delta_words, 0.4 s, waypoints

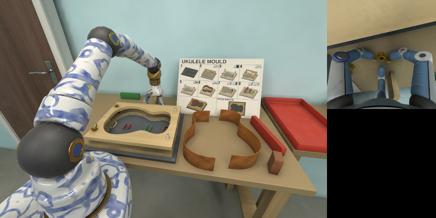R -60 456 786, 0 100 0, -58 0 82, 40, tips 0 -28 133, 24 14 133, -24 14 132. Base. Camera 463, -2 51 86, 100 4 0

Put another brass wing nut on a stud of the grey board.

R down 10 tipaway 0 open 1t500500500i501501500m500500500
